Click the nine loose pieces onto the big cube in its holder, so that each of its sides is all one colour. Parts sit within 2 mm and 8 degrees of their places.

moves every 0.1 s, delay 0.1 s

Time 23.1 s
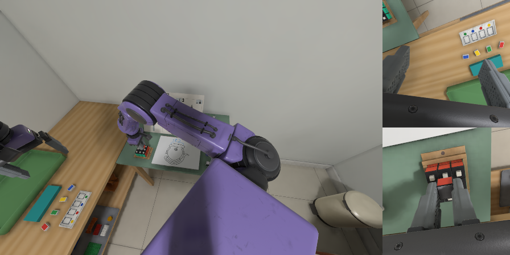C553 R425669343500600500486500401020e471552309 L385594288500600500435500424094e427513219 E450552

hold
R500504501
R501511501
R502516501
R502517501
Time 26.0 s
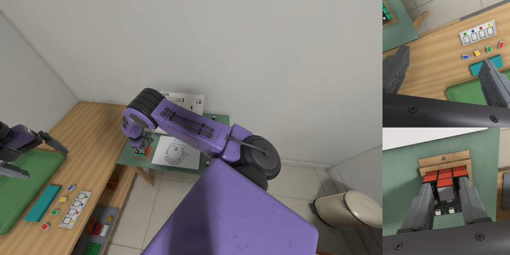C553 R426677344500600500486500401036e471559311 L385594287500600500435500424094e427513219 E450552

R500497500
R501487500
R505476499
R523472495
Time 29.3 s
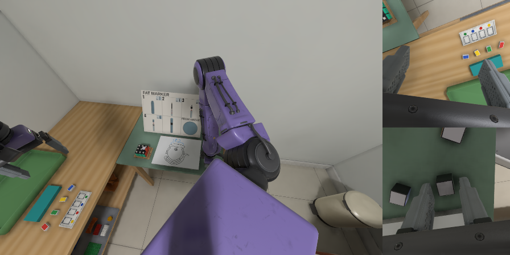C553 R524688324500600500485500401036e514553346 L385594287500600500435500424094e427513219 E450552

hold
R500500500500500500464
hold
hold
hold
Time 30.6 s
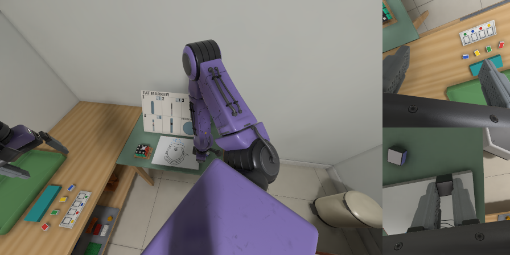C553 R507676326500600500485500401020e500537333 L385594288500600500435500424094e427513219 E450552

R419490514500499500500
R420489515
R420488516
R419488517
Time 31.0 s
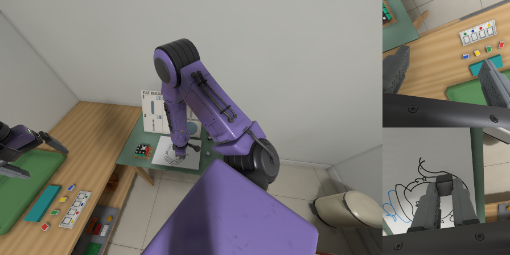C553 R480672331501600500486500401020e487534320 L385594288500600500435500424094e426513219 E450552

R419488517e473509471
R420488517e474514474
R421488517e476519478
R421488517e479524484
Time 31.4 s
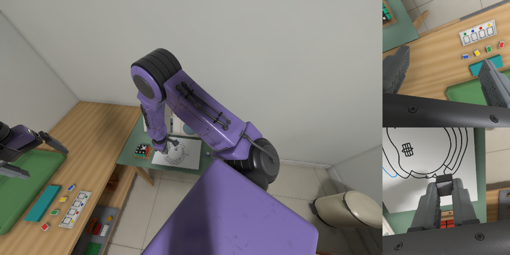C553 R454669337501600500486500401020e478539310 L385594288500600500435500424094e427513219 E450552

R422490516500499501500e483530494
R425493516e486536502
R436501514
R453511511
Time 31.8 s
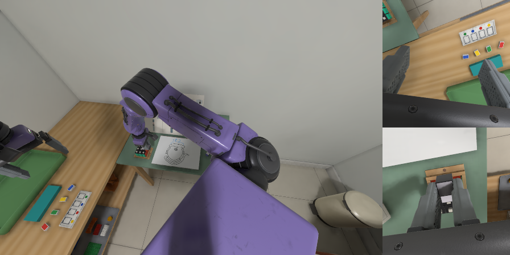C553 R428666342501600500486500401020e472550310 L385594288500600500435500424094e427513219 E450552

R472515507
R487512504
hold
hold
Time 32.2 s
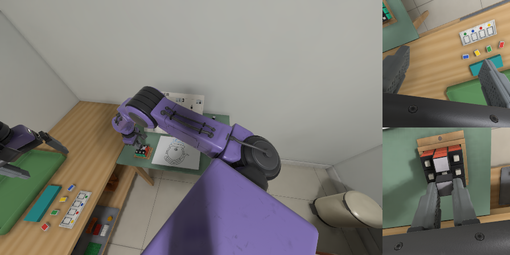C553 R418670344500600500487500401020e471558310 L385594287500600500435500424094e427513219 E450552

hold
hold
R500505501
R500511501
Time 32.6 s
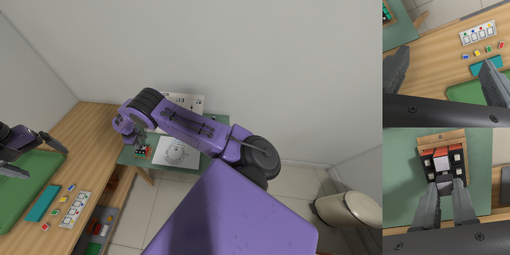C553 R418670345500600500486500401020e470558310 L385594288500600500435500424094e427513219 E450552

R501514501
R502514500
R502511500
R501509499
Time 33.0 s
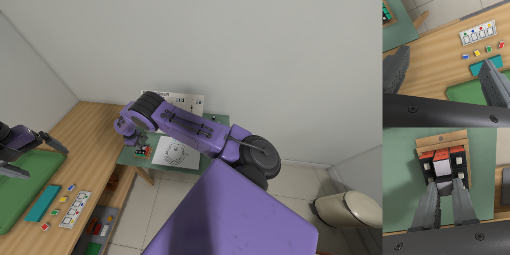C553 R419675345500600500487500401020e470562311 L385594287500600500435500424094e427513219 E450552

R501507500
R500506501
R500507501
R500508500
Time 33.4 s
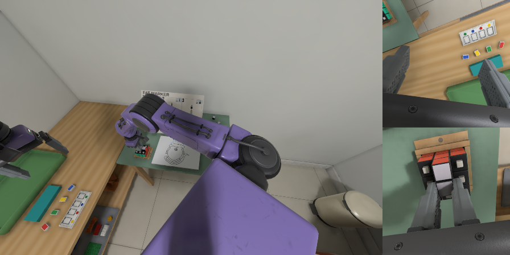C553 R418676345500600500486500401020e470564312 L385594288500600500435500424094e426513219 E450552

R500511500
R500514500
hold
hold
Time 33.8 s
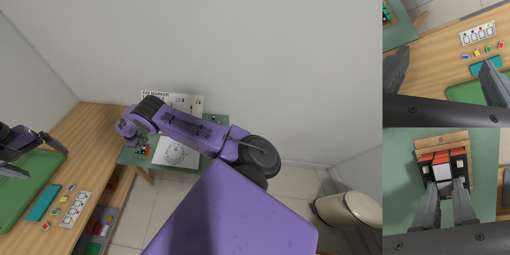C552 R418677346500600501487501401020e469566313 L385594288500600500435500424094e426513220 E450552

R500507500
R501503500
R501501500
hold
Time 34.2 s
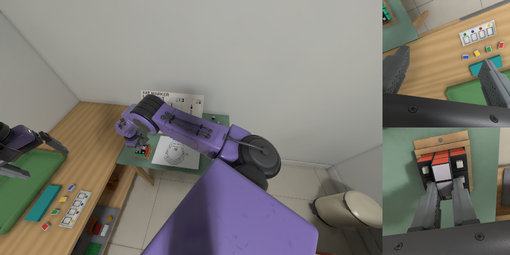C553 R418677345500600500486500401020e470564312 L385594288500600500435500424094e426513219 E450552

hold
hold
hold
R500501500
R500501500500500500516
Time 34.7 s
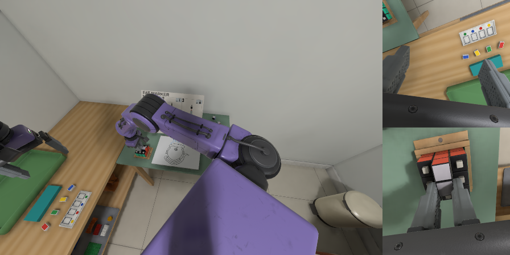C553 R419677345500600500486500401020e470564312 L385594288500600500435500424094e426513219 E450552

hold
hold
hold
R501492500
R503479500
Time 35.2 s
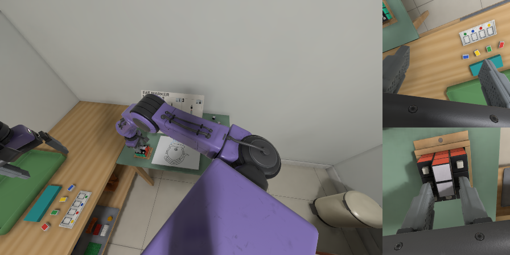C553 R419677345500600500486500401036e470564312 L385594287500600500435500424094e427513219 E450552

R517471503500499500500
R540471508500498500500
R562481512500496499500
R576492514500496499500
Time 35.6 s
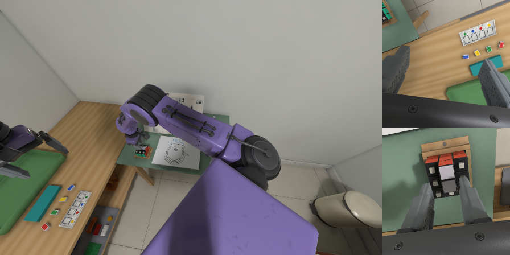C553 R426669347499600501488500401036e474550313 L385594288500600500435500424094e427513219 E450552

R581501515499495499500
R583506515499495500500
R583507515500495500500
R583507514500495500500
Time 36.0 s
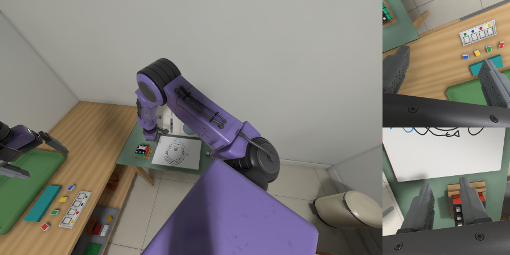C553 R452668351499600500493500400036e485541322 L385594288500600500435500424094e426513219 E450552

R583507514500495499500
R583507515500495499500
R582507515500495499500
R583507515500495499500
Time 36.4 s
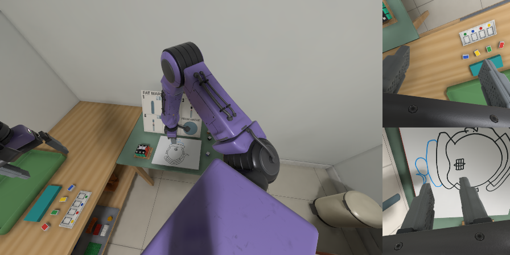C553 R476670356499600500498500400036e496538330 L385594288500600500435500424094e426513219 E450552

R582507516500495500500
R581508519500495500500
R579508525500495500500
R576508532500495499500
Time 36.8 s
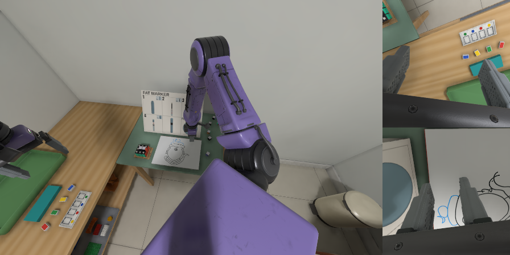C553 R504673361499600500504500400036e515537340 L385594288500600500435500424094e427513219 E450552

R571507541500496499500e557515514
R565507550500496499500e553519511
R559506558500496499500e548524509
R554506563500496499500e544531508
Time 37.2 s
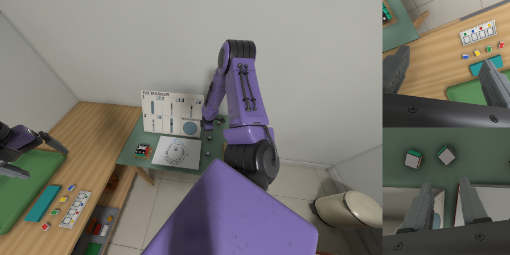C553 R530676376499600500510500401036e539544346 L385594288500600500435500424094e426513219 E450552

R550508564500496500500e539538507
R545512562501496500500
R538517553
R528522539
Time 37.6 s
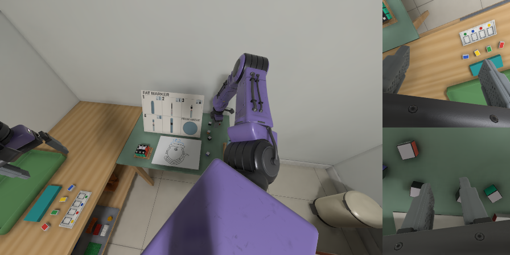C553 R546679397499600499515499401036e550558348 L385594287500600500435500424094e426513219 E450552

R518520524501499500500
R508514512
hold
hold
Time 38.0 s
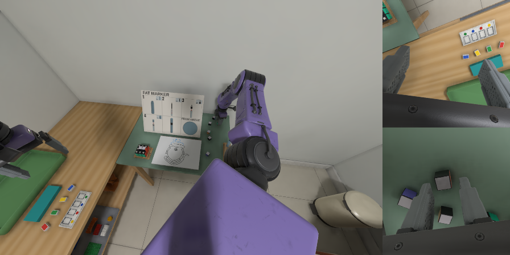C553 R553685405500600499517500401036e552567349 L385594287500600500435500424094e426513219 E450552

hold
hold
hold
hold
hold
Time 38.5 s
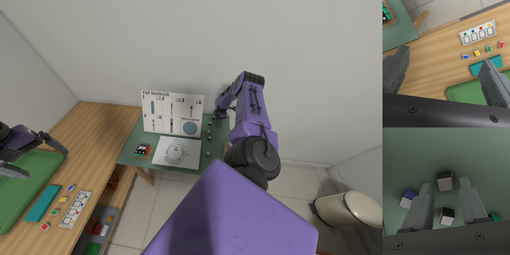C553 R552685405499600500516500401036e552567349 L385594288500600500435500424094e426513219 E450552

hold
R499499500
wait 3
R500507499
R500512499
R500512500
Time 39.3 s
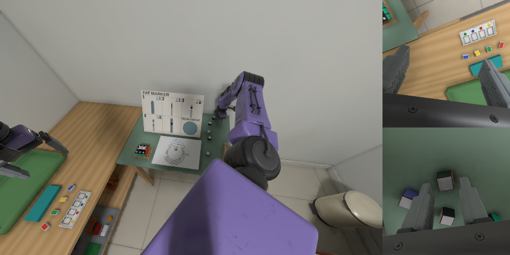C553 R552687405499600500516500401036e551569349 L385594288500600500435500424094e426513219 E450552

R500507500
hold
hold
hold
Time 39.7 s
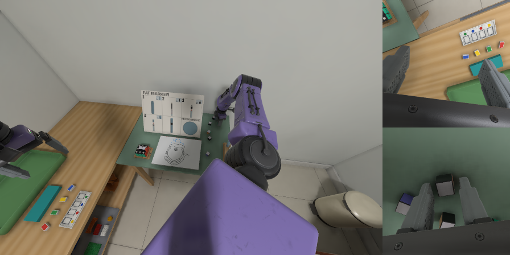C553 R552689405499600500516500401036e551570349 L385594287500600500435500424094e426513219 E450552

R500500500500500500464
hold
hold
R500500500
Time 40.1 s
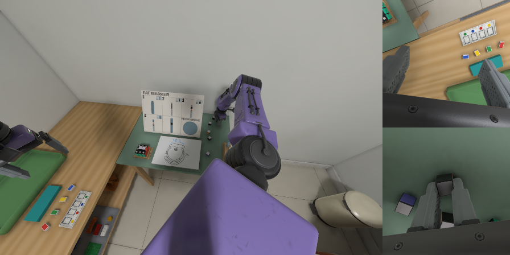C553 R552688405499600500516500401020e551571349 L385594288500600500435500424094e427513219 E450552

R499493498
R496481495500499500500
R488471483500495500500
R477467465500490499500
R467471448500485499500
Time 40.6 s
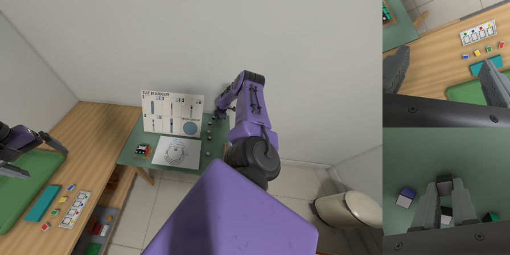C553 R550683402499600500519500402020e552560348 L385594287500600500435500424094e426513219 E450552

R462479437500482499500
R457485434499480500500
R452489435499479500500
R445491440499479500500
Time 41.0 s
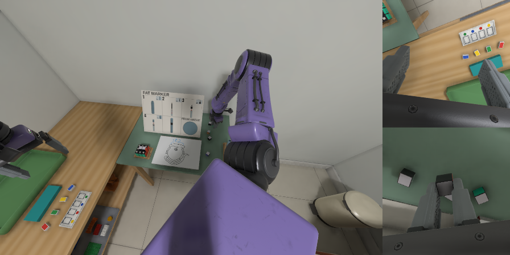C553 R537676383500600501539501408020e544544346 L385594288500600500435500424094e427513219 E450552

R439492446499479500500
R433492453499480500500
R429492460499480500500
R425492467499480500500
